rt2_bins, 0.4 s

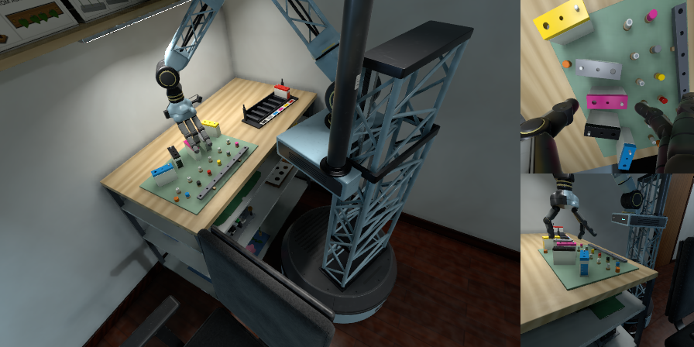R 553 403 936, 0 -1 -100, -100 -1 0, 98, tips 0 -62 176, 30 123 159, 0 59 178, -30 123 159. Base. Camera -406 684 1606, 60 -38 -70, -61 -79 -9

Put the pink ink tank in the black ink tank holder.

0 127 132 121 128 128 132 91 128 128 128 128 128 128 128 128 128 128 128 128 128 128 128
